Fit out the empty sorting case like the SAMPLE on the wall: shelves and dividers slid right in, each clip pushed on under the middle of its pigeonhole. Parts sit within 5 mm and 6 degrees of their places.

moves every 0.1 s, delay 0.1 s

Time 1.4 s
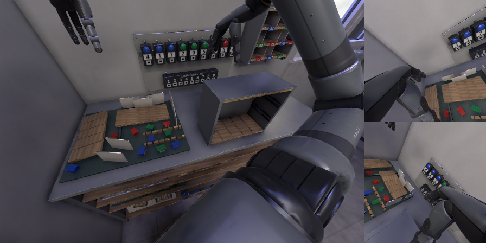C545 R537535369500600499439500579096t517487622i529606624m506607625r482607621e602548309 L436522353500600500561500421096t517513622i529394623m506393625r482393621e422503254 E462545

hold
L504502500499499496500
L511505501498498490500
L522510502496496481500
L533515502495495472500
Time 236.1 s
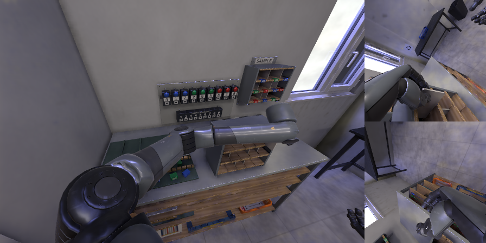C533 R657619295524489596530595503040t517519623i526575625m506575625r485575621e610578167 L613597360500593537401507484000t517462623i524446624m506446624r486457557e501574334 E544533

L500500500t500501500i500498500m500498500
Lt500502500i500498500m500497500
Lt500503500i500496500m500496500
Lt500504500
Lt500502500i500496500m500496500r500501503
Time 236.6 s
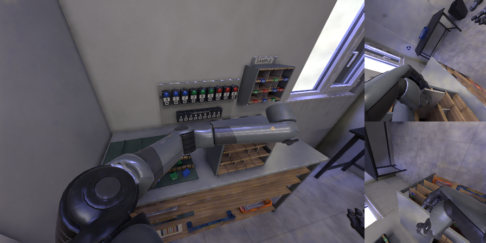C533 R657619295524489596530595503040t517519623i526575625m506575625r485575621e610578167 L613597360500593537401507484007t517466623i524442624m506442624r486457557e501574334 E544533

Lr500502506
L500500499i500498500r500503507
L501500494r500501506
L502500488r500500504
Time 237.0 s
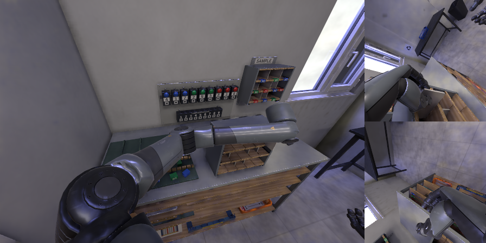C533 R657619295524489596530595503040t517519623i526575625m506575625r485575621e610578167 L613597360500593537401507484012t517468623i525439624m506439624r487460563e501574334 E544533

L504500479501500501500
L506501473504500503500
L504503479514501507500r500500501e510494496
L500506487523502511500
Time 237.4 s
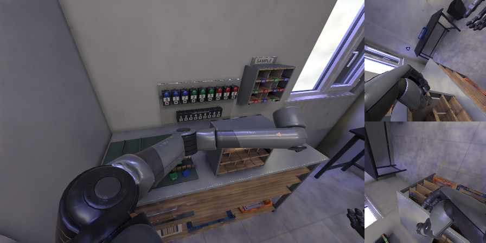C533 R657619295524489596530595503040t517519623i526575625m506575625r485575621e610578167 L614597352499592540401505484012t517468623i525439624m506439624r487459566e504575332 E544533

L498507494527502513500
L498508495528502513500
L498508496528503513500
L497508497528503514500
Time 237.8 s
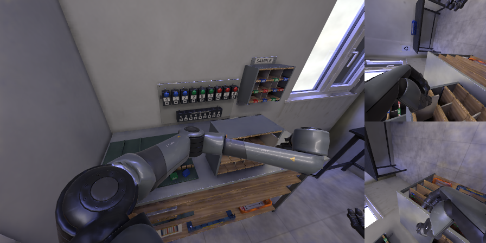C533 R657618295524489596530595503040t517519623i526575625m506575625r485575621e610578167 L614599349486569571401493487012t517468623i525439624m506439624r487459567e509572330 E544533

L497509497528502514500
L496509499527502513500
L495508505522502510500e506497496
L495505513516501507500
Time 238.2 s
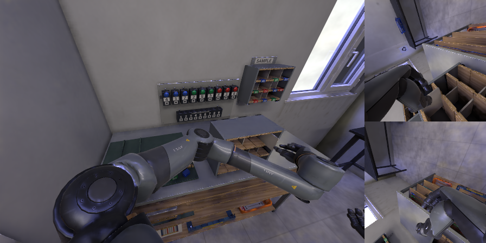C533 R657619295524489596530595503040t517519623i526575625m506575625r485575621e610578167 L612601349479529593404478485012t517468623i525439624m506439624r487459567e514572326 E544533

L494502522508500504500
L493502526
L493500529
L493500528m500499500
